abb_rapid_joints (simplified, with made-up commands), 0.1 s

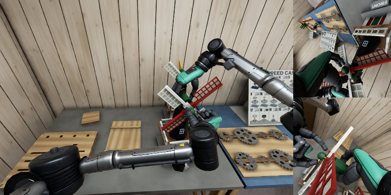R joints 83 35 -63 58 108 -94 -71, 554 -188 1172, 0 0 -100, -10 100 0, 44, tips 16 17 124, 24 76 125, 7 76 125, -10 43 56, -22 42 50. L joints 60 -1 -81 101 -6 -74 -45, 464 -198 1165, 99 10 0, -8 86 50, 36, tips 15 -21 124, 23 -72 126, 7 -72 125, -10 -39 65, -21 -39 59. Torso joints 390. Base. Head -3 31. Camera 96 -5 1470, 84 -4 -53, -5 -100 0
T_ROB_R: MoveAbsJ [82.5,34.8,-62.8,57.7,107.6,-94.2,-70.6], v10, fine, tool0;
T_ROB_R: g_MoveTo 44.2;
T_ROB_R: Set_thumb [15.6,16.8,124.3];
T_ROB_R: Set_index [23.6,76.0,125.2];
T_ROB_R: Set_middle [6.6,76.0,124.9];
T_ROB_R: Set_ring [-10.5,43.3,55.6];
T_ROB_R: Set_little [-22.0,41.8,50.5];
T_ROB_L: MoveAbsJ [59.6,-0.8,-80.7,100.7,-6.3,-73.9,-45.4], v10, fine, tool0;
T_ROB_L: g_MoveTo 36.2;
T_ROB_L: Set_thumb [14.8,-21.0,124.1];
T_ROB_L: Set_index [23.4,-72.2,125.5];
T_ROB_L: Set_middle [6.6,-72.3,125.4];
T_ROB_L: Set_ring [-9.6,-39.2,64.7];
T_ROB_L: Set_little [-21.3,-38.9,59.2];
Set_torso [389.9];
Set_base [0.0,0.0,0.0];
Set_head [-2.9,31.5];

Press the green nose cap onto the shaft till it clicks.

T_ROB_R: MoveAbsJ [82.5,34.8,-62.8,57.6,107.6,-94.2,-70.7], v10, fine, tool0;
T_ROB_R: g_MoveTo 29.2;
T_ROB_R: Set_thumb [17.6,43.8,118.3];
T_ROB_R: Set_index [22.6,63.0,123.2];
T_ROB_R: Set_middle [5.6,64.0,121.9];
T_ROB_R: Set_ring [-10.7,43.6,55.4];
T_ROB_R: Set_little [-22.0,41.8,51.5];
T_ROB_L: MoveAbsJ [59.6,-0.8,-80.7,100.6,-6.4,-73.9,-45.4], v10, fine, tool0;
T_ROB_L: g_MoveTo 36.4;
T_ROB_L: Set_thumb [15.0,-20.5,124.1];
T_ROB_L: Set_index [23.4,-72.7,125.5];
T_ROB_L: Set_ring [-9.6,-40.2,65.7];
T_ROB_L: Set_little [-21.1,-39.0,59.7];
